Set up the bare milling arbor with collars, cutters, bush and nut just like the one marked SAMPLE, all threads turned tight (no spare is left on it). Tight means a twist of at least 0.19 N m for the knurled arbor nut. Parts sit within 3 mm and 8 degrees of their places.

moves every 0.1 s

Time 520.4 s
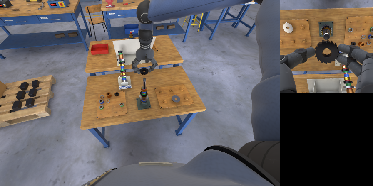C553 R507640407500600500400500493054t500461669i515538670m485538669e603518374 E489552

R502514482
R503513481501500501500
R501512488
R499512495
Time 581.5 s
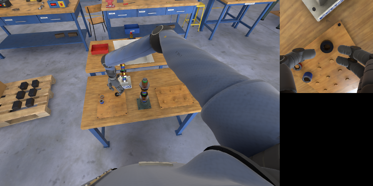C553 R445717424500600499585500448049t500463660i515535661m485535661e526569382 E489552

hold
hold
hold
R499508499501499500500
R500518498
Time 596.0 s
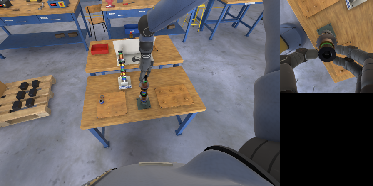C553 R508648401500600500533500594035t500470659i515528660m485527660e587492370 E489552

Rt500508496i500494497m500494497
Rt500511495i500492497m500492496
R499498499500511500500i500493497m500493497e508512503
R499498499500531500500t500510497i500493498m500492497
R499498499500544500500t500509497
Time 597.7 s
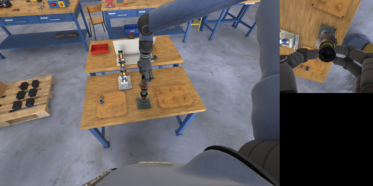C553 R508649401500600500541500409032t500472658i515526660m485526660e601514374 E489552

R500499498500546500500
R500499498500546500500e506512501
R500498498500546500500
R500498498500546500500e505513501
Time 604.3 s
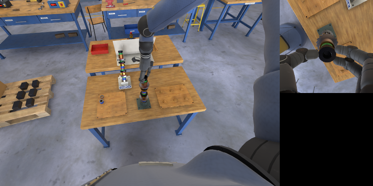C553 R508649401500600499534501594034t500471658i515528660m485528660e585491371 E489552

R499498499501513500500e509509502
R499498499500533500500t500513494i500489496m500490496
R499498499500544500500t500509496i500492497m500493497
R500498500500548500500t500510496m500492497
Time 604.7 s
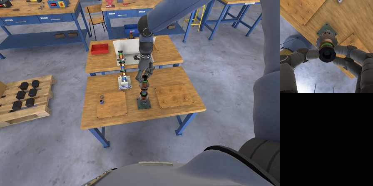C553 R508649401500600500569500572032t500473658i515527660m485527659e589496371 E489552

R500498500500548500500i500491497
R500498500500548500500i500492497e511515503
R500499499500549501500t500509496m500493497
R500499499500548500500i500493497e511514502
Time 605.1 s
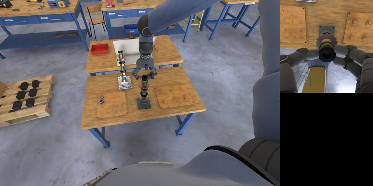C553 R508649401500600500600500506032t500472658i515526660m485526659e595503373 E489552

R500498499499549500500t500508497i500494498m500494498
R500498499499549500500
R500498499500548500500e509514502
R500499499500548500500t500508497m500495498
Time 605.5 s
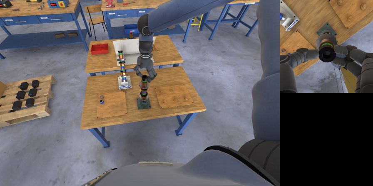C553 R508649401500600500582500443032t500472658i515526660m485526660e598509373 E489552

R501499498500548500500t500507497e508514501
R501499498500548500500i500495498
R500499498500547500500
R500499498500547500500e508512501
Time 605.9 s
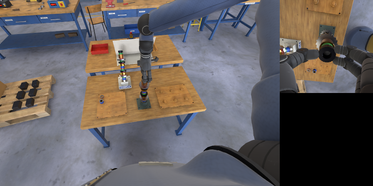C553 R508649401500600500522500403032t500472658i515526660m485526660e601514374 E489552

R500499498500546500500
R500499497500546500500
R500498497500546500500e505513501
R500499497500546500500
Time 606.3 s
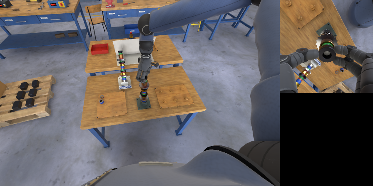C553 R508649401500600500445500417032t500472658i515526660m485526660e603519374 E489552

R499499497500546500500e504511501
R499498497500546500500
R499498497500546500500
R498499497500546500500e503511501
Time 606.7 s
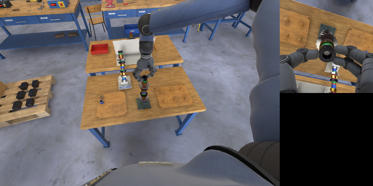C553 R508649401500600500404500473032t500472658i515527660m485527660e605524374 E489552

R498498497500546500500
R498498497500546500500
R498499498500546500500e504510500
R497499498500546500500
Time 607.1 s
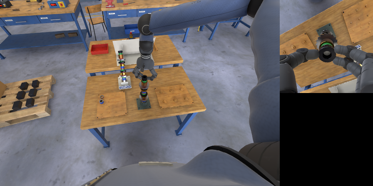C553 R508649401500600500410500543032t500472658i515527660m485526660e606528375 E489552

R497498498500546500500
R497498498500545500500e502510501
R497498499500546500500
R497498499500543500500t500505498i500496498m500496498e504508500
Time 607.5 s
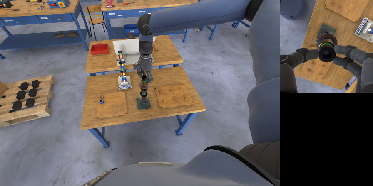C553 R508650400501600500460500591032t500472658i515526660m485526660e607532375 E489552

R497498499500527501500t500502499i500499499m500499499e502500499
R497497499t500499500i500501500m500501500
R498497499t500498500i500502500m500502500e498496500
Rt500497500i500504500m500504500e498496500
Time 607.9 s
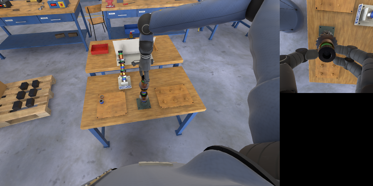C553 R508649400500600500483500598035t500470659i515528660m485527660e607531375 E489552

Rt500496500i500504500m500504500
hold
Ri500502500
R499499498500488500500m500501500
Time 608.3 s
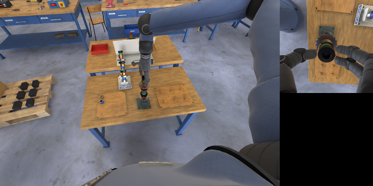C553 R508649401500600500482500598042t500466659i515531660m485531660e607530375 E489552

R499499498500469500500
R500499499500457500500e499493499
R500499499501453499500
R499498498501454499500
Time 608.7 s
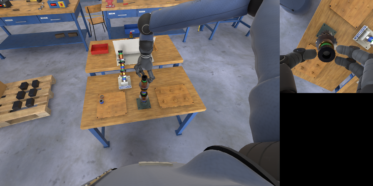C553 R508649401500600500430500572043t500466659i515532660m485532660e605527375 E489552

R499498499500455500500e500491499
R500499499500454500500
R500499499500454500500
R499498499500454500500e498491499
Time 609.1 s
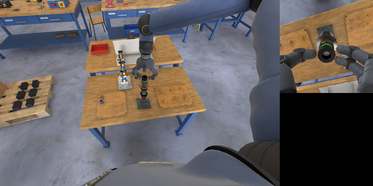C553 R508649401500600500400500509044t500466659i515532660m485532660e605523375 E489552

R500498499501454500500
R499499499501454500500
R499499499500453499500e496490500
R499499499500454499500
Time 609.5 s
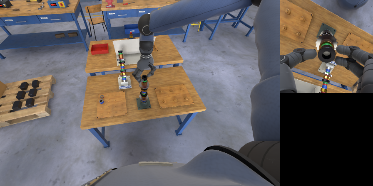C553 R508649401500600500420500440044t500466659i515532660m485532660e602518374 E489552

R499499499500455500500e497490499
R499499499501454500500
R499498499501454500500
R499498498500454500500e495490499
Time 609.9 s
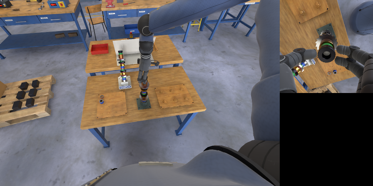C553 R508649401500600500470500405044t500466659i515532660m485532660e600514374 E489552

R499498499500454500500
R498498499500452500500
R499499498501452500500e494490499
R499498499501451500500
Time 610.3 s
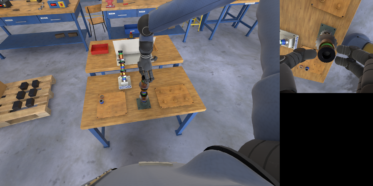C553 R508649401500600500550500413044t500466659i515532660m485532660e597508373 E489552

R499498498500452500500e493489499
R499499498500452500500
R499498498500452500500e493489498
R499499498500452500500
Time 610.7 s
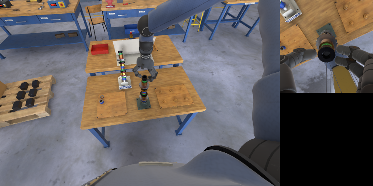C553 R508649401500600500596500470044t500466659i515532660m485532660e593502373 E489552

R499498499501453500500e492489498
R499498498501452500500
R499499497500452500500e490488498
R500499498500452500500
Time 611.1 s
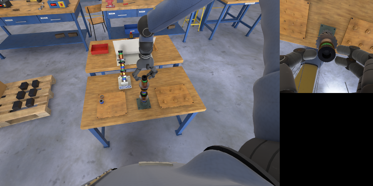C553 R508649401500600500590500543044t500466659i515532660m485532660e589496371 E489552

R499498499500452500500t500503500i500499500m500499500
R499498499500452500500t500505499i500497499m500498499e489488498
R500498499500457500500t500502500i500499500m500499500
R500499498500475500500t500503499i500498499m500498499
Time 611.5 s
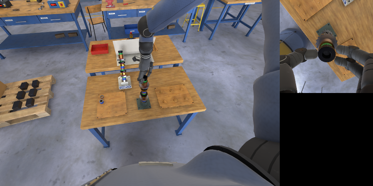C553 R508649401500600500539500592039t500469658i515530660m485531660e584490370 E489552

Rt500499500i500499500m500499500
hold
R500498499500500500500t500503501i500496501m500496501
Ri500496501
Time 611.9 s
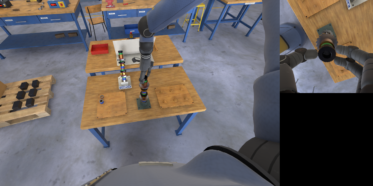C553 R508649401500600500533500594037t500469658i515529660m485529660e584490370 E489552

Rt500499500i500499500m500499500
Rt500504498i500497498m500498499
Rt500510495i500492496m500494497
Rt500515493i500489495m500490495
